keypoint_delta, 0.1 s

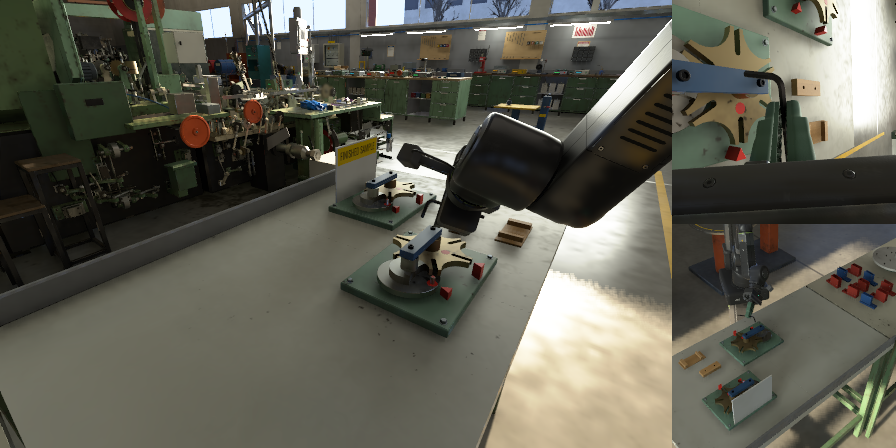R 182 217 519, 8 56 83, 34 -80 50, 4. Base. Camera 376, 0 43 90, 100 1 0

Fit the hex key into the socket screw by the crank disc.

R482508484504489507496494503 B500500500
